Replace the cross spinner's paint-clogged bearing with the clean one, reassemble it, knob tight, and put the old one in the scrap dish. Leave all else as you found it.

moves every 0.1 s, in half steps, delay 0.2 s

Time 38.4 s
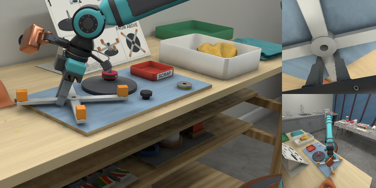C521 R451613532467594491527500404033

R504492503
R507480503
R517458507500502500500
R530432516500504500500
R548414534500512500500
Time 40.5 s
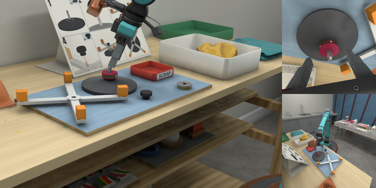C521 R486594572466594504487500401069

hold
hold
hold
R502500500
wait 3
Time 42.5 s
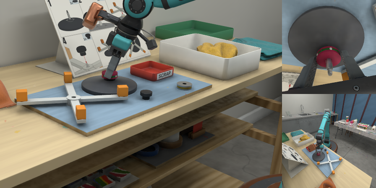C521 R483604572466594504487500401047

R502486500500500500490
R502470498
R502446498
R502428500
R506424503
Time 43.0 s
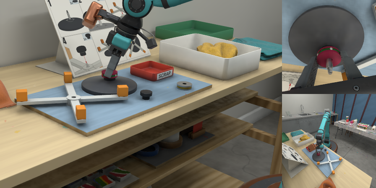C521 R483602572466594504487500401047

R512430511
R532452533500496500500
R554476557500494500500
R579502585500490500500
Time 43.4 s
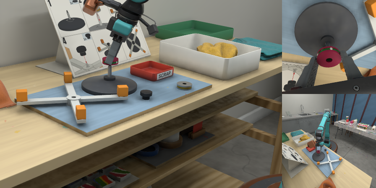C521 R483591573466594504487500401047

R596522602500488500500
R607536612500486500500
R609542613502486500500
R604544606502488500500
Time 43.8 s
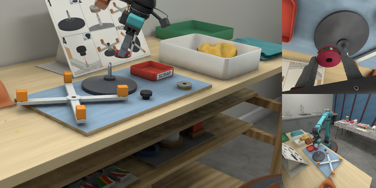C521 R495592586466594502493499400047

R594542596502490500500
R573534573
R551524553500496498500
R531512528
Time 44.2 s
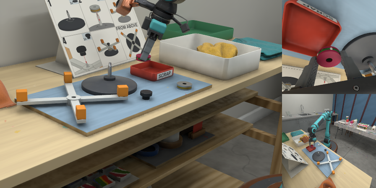C521 R511599603465594500499499400047

hold
hold
hold
hold
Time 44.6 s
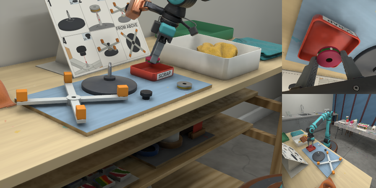C521 R516601608466594499501499400047

R500504500
R500512498
R500526498
R502536498
R502540498
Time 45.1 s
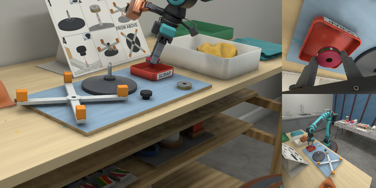C521 R516603608466594499501500400047

R502538498
R502530498
R502522498
R502514498
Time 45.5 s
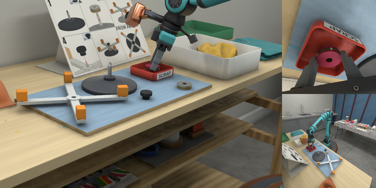C521 R516609608466594499501499400047

hold
hold
hold
R502500500500500500512
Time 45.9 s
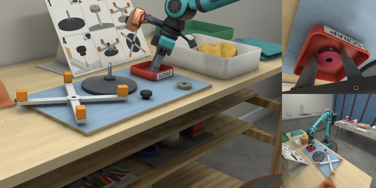C521 R516612608466594500501500400047

hold
hold
hold
R504492499
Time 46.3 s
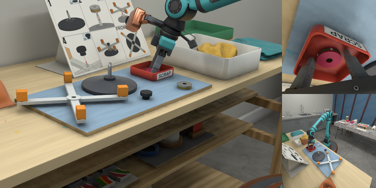C521 R516612608466594500501500400059

R509480498
R515464495
R527448489500502500500
R545444470500508500510
R566448442500516498500
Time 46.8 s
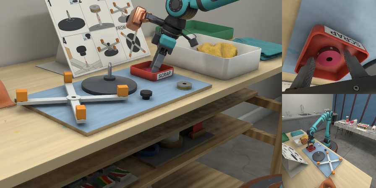C521 R517609608466594499500500400059

R584460414501524496500
R596472394499530496500
R597484388499532496500
R590496393499530496500
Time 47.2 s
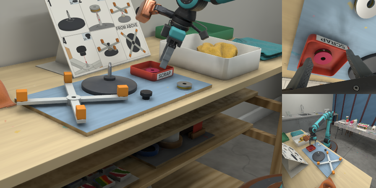C521 R528601598467594503491500400069

R574508412501524496500
R553516439500516498500
R532516463
R516510481
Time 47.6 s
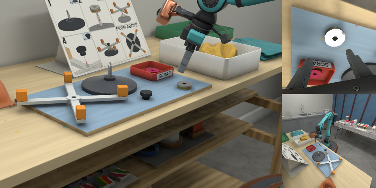C521 R541601582470595508476500403069

hold
hold
hold
R498510500
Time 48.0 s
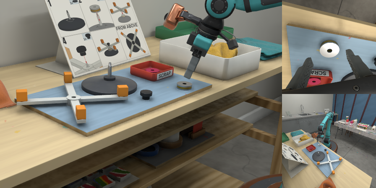C521 R544603579470595508473500404069

R496520499
R489536502
R487546502
R487544504
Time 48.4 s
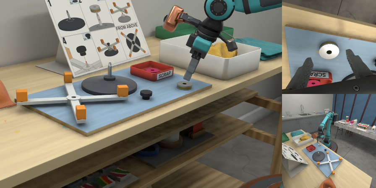C521 R543606579470595508474500404069

R489534502
R494522501
R498512502500500500460
R500504500500500500460
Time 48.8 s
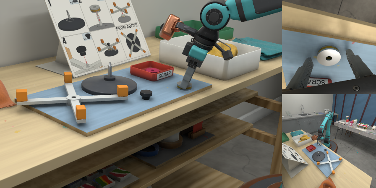C521 R541612579470595508474500404069

R502500500500500500460
R502500500500500500490
R502498500500500500490
R502486500500500500490
R498472500
R478458496
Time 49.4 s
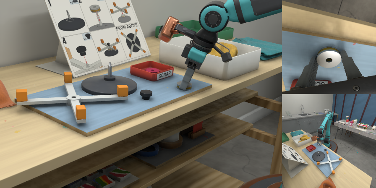C521 R540613579470595508474500404047

R451448492500498500500
R412442489500494500500
R381438485500492500500
R359438483500490500500
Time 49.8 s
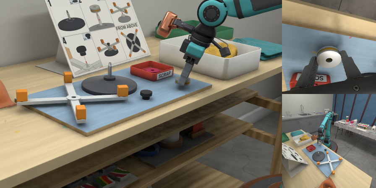C521 R536607579470595508474500403047

R347438481500488500500
R341440479500486502500
R341444477500486502500
R349452479500488502500
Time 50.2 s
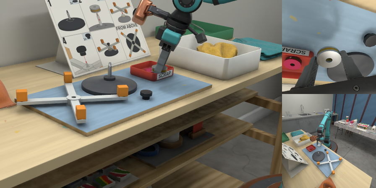C521 R514597576471595507480501402047

R363462482
R393478485500494502500
R425490489
R458498494
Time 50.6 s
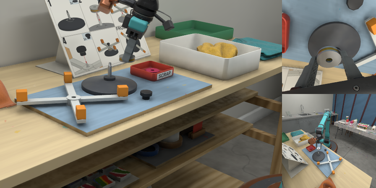C521 R490590573470595505486501401047

R482498497
hold
hold
hold
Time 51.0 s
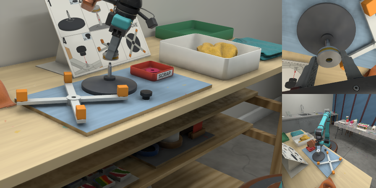C521 R483590572470595504487500401047

R502504500
R502512500
R502526500
R502536500
R502544500
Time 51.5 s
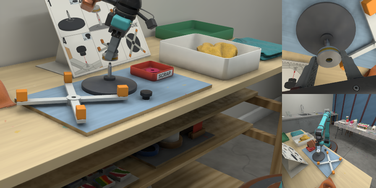C521 R483591572470595504487500401047

R502548500
R502546500
R502540500
R502532500
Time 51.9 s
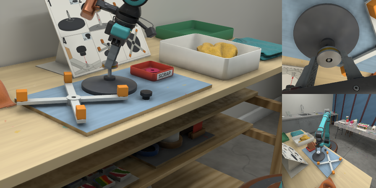C521 R482598572470595504487500401047

R502524500
hold
hold
R502500498
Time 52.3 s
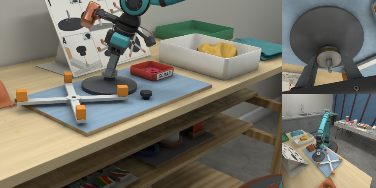C521 R482604573470595504487500401047

hold
hold
R502500498500500500512
hold
hold
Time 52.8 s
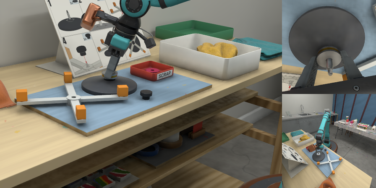C521 R483604572469595504487500401055

R502498500
R504490501
R508478500
R513454496500498500500
R518428489500494500500
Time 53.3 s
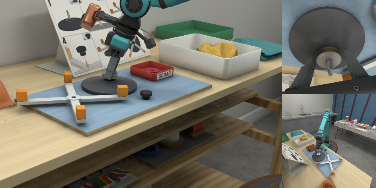C521 R483604572470595504487500401059

R508414469500488502500
R485416442500482502500
R456442412500476502485
R428474390499468504500
